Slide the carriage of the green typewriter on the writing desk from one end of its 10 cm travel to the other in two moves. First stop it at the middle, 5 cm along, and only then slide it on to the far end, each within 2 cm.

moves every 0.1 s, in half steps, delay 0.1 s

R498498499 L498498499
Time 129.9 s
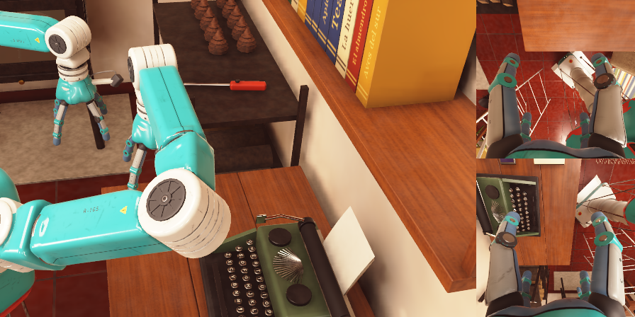C538 R474671457500600501415499553126t500427623i572500623m500572623r428500623e492632387 L425693518500600500584500446126t500573623i573500623m500427623r427500623e356648541

Ri502500499r498500499
Ri509500496r491500496
Ri512500494r488500494
Ri520500487r480500487
hold
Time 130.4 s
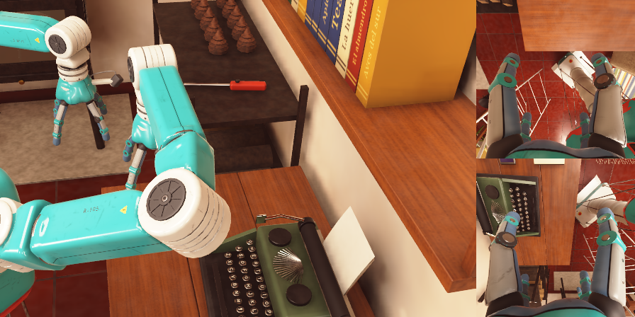C538 R474671457500600500415499553126t500427623i582500619m500572623r418500619e492632387 L424693518500600500584500446126t500573623i573500623m500427623r427500623e356648541

Ri511500492r489500492
Ri506500496r494500496
hold
Rt500501500m500499500
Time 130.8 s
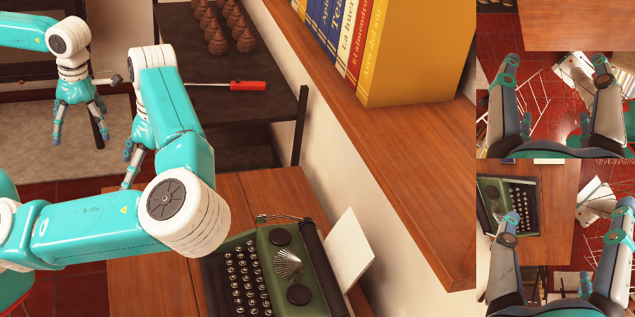C538 R474671457500600500415500553126t500427623i596500609m500572623r404500609e492632387 L424693518500600500584500446126t500573623i573500623m500427623r427500623e356648541

R507504504501504498500t500509500m500491500
R520514513502508496500t500512500m500488500
R534526525503514495500t500511500m500489500
R548536537504522493500t500508499m500490499
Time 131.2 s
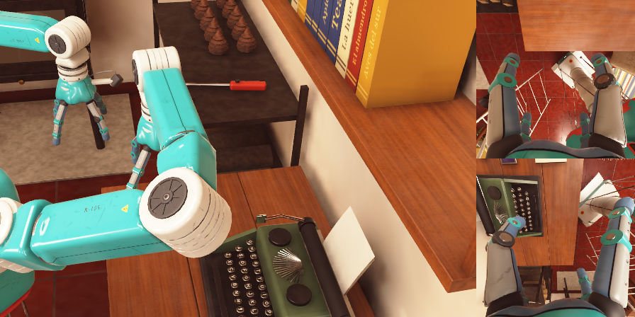C538 R477674459501600501418500557111t500438624i595500610m500562624r405500610e492633388 L424693518500600500584500446126t500573623i573500623m500427623r427500623e356648541

R556544544507526492500t500506500m500490500
R560550549507526490500t500505500m500489500
R563554548506528489500t500506500m500488500
R563554548506530489500t500507500m500489500e508504539
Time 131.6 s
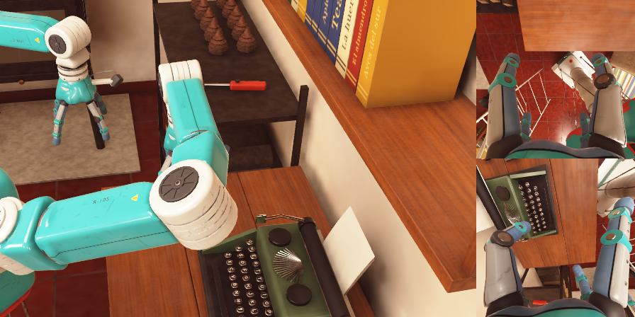C538 R490684469508600504431502572091t500446623i595500610m500550623r405500610e494634394 L424693518500600500584500446126t500573623i573500623m500427623r427500623e356648541

R563556548507528488500t500508500m500488500e508504541
R561556547508528489500t500508500m500488500
R560558544507528490500t500507500m500488500
R561560542506528489500t500508500m500487500
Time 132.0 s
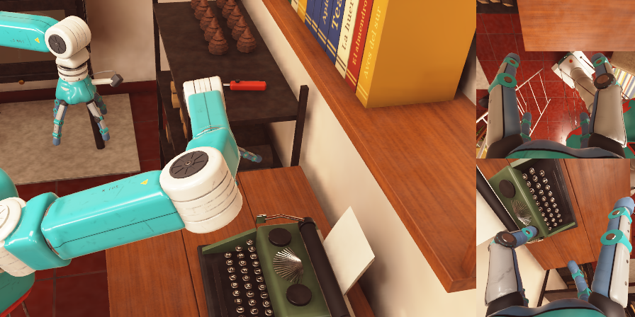C538 R504697480516598506449503586068t500455623i595500610m500536624r405500610e496636403 L424693518500600500584500446126t500573623i573500623m500427623r427500623e356648541

R559564541507528488500t500512500m500492500
R556568540508528489500t500512500m500494500
R551566532507526490500t500512500m500496500e504522550
R544564524505524491500t500503499i501500499m500493498r499500499
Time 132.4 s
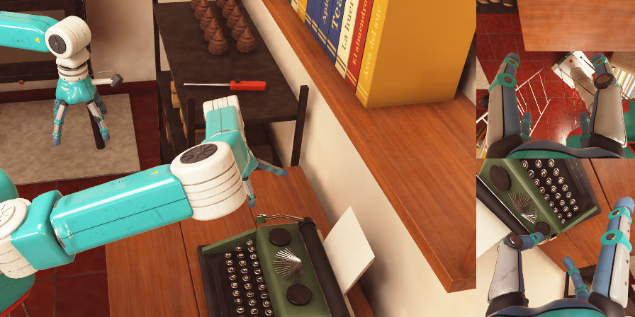C538 R517713490525597506468502595044t500468623i595500610m500526624r405500610e498641415 L424693519500600500584500446126t500573623i573500623m500427623r427500623e356648541

R532554517505520491500t500511496i499500501m500481492r501500501
R520542509506516494500t500503499i501500499m500496499r499500499
R511524501t500510497i500500499m500490496r500500499 L499496497
R503508499501502498500t500499502i502500498m500510504r498500498
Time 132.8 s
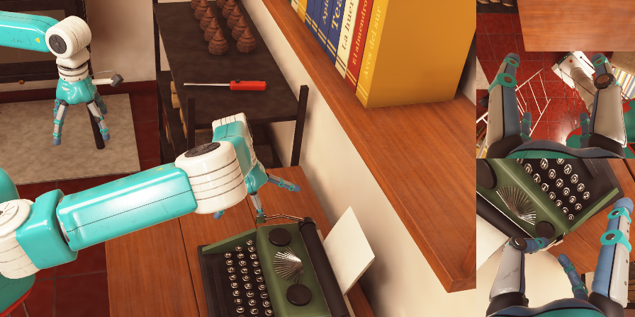C538 R524724493530595505482500598025t500477621i594500610m500515620r406500610e499646423 L425693519500600500584500446126t500573623i573500623m500427623r427500623e356648541

Ri503500497m500509503r497500497
Ri503500497r497500497
Ri503500497r497500497
hold
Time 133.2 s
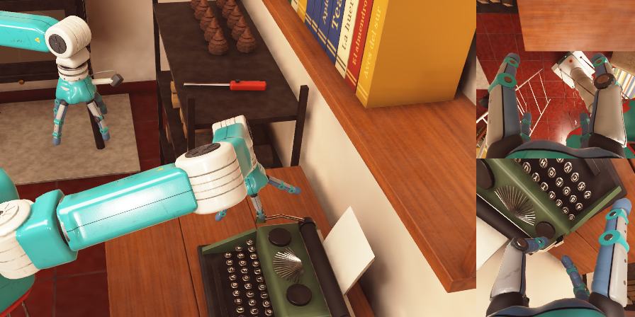C538 R524725494530595505482500598033t500476623i593500611m500523623r407500611e499647423 L425693519500600500584500446126t500573623i573500623m500427623r427500623e356648541

hold
R497492496
hold
hold
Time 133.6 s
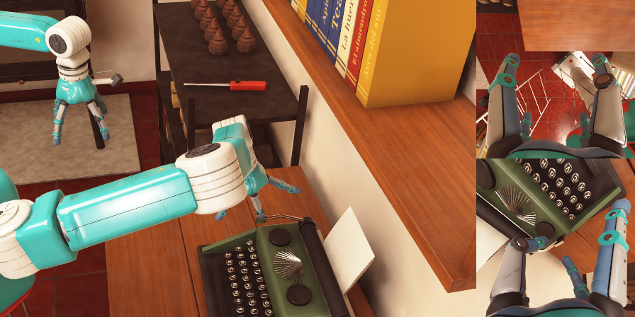C538 R524724493530595505482500598034t500476623i593500611m500523623r407500611e499647423 L425693519500600500584500446126t500573623i573500623m500427623r427500623e356648541

hold
R501508503t500502499m500497499
R501518507t500509497i502500498m500487495r498500498
R502528508500502500500t500503499i503500497m500496499r497500497
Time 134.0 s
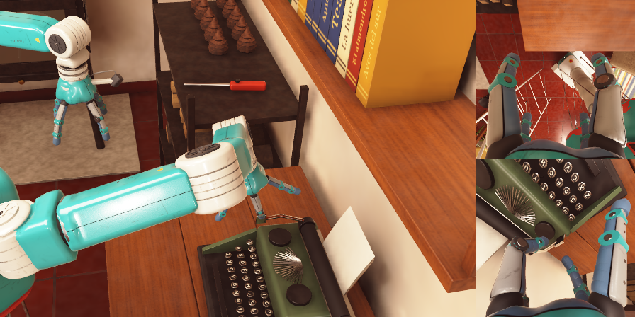C538 R524726494530595505482500598031t500477623i593500612m500522622r407500611e499647423 L425693518500600500584500446126t500573623i573500623m500427623r427500623e356648541

R505530507t500510496i501500499m500486494r499500499
R507528504t500500501i504500497m500500501r496500497
R506524501t500506498i502500498m500492497r498500498
R506518501t500499503i504500496m500503504r496500496
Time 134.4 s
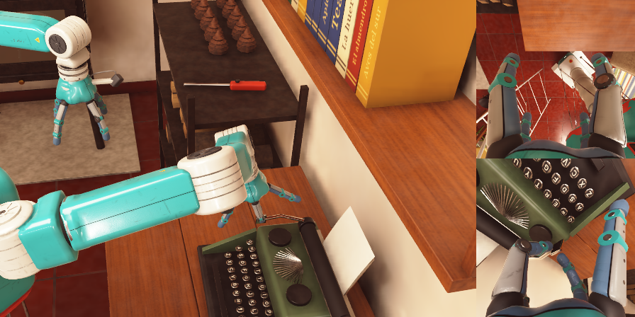C538 R525733495530595505483500599015t500484621i592500612m500512620r408500612e500651426 L425693519500600500584500446126t500573623i573500623m500427623r427500623e356648541

R504514500
Rt500500502m500502503
Rt500503501m500498501
Rt500504500m500496500
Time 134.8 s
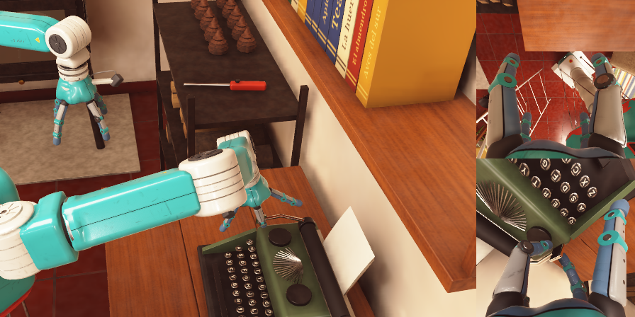C538 R526736496530595505483500599016t500485623i592500612m500514623r408500612e500653428 L425693519500600500584500446126t500573623i573500623m500427623r427500623e356648541

Rt500505500m500496500
Rt500505500m500496500
Rt500505500m500496500
Rt500505500m500495500
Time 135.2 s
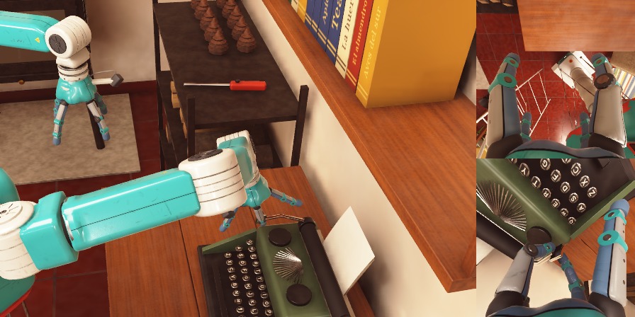C538 R526736496530595505483500599006t500491623i592500612m500510623r408500612e500653428 L425693519500600500584500446126t500573623i573500623m500427623r427500623e356648541

Rt500505500m500501500
R498498499t500504497m500493496
R499498506t500513491i502500498m500478486r498500498
R498498517t500521483i499500501m500468473r501500501
